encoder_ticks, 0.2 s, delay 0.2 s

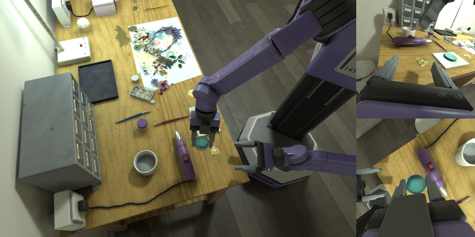R joints 132 -4 -33 107 -113 50 57, 523 -389 124, 37 18 -91, 42 -91 -1, 51. L joints 58 3 79 74 124 -16 -52, 477 -255 52, 38 -90 -21, -92 -39 0, 84. Torso joints 714. Camera 823 -310 858, -41 -24 -88, -49 87 -1
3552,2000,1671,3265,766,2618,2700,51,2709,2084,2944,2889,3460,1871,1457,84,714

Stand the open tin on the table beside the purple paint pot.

3434,2141,1570,3020,663,2711,2790,41,2711,2098,2940,2909,3466,1865,1454,84,714
